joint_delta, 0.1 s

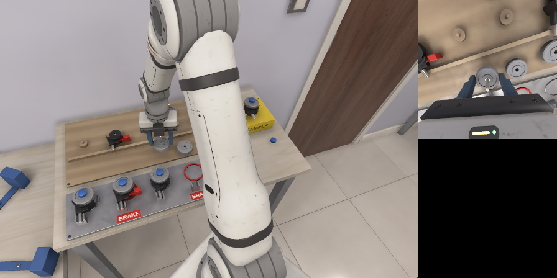R joints 21 29 117 0 33 20, 494 -165 942, 0 0 -100, -65 -76 0, 54. Torso joints 553. Base. Camera 50 155 1594, 39 -52 -76, -74 -66 6

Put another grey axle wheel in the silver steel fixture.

R532444567499491469490 B500500500
